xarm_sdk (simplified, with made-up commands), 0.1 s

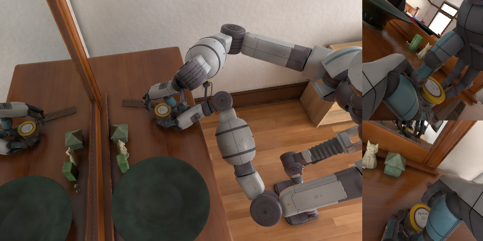R 847 -223 52, -1 -1 -100, 88 -48 0, 80, tips 22 9 153, 30 110 155, 5 108 154. L 839 -217 15, 73 -54 -42, -59 -81 2, 35, tips 21 -19 153, 22 -93 154, 9 -55 79. Camera 900 469 983, -11 -55 -83, -98 19 0
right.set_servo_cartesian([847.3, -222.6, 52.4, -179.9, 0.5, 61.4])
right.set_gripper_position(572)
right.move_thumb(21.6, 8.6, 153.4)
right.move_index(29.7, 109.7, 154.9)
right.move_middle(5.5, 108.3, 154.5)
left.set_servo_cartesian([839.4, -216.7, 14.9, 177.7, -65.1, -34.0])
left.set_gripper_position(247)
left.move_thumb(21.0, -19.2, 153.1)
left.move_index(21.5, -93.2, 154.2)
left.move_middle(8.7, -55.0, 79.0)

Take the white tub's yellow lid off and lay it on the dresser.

right.set_servo_cartesian([847.9, -222.8, 51.9, -179.9, 0.5, 61.4])
right.set_gripper_position(357)
right.move_thumb(22.6, 33.6, 151.4)
right.move_index(29.7, 93.7, 154.9)
right.move_middle(5.5, 98.3, 153.5)
left.set_servo_cartesian([839.7, -216.8, 12.8, 176.9, -64.8, -33.2])
left.set_gripper_position(136)
left.move_thumb(24.6, -58.8, 143.0)
left.move_index(27.5, -54.3, 142.4)
left.move_middle(8.7, -55.1, 78.8)
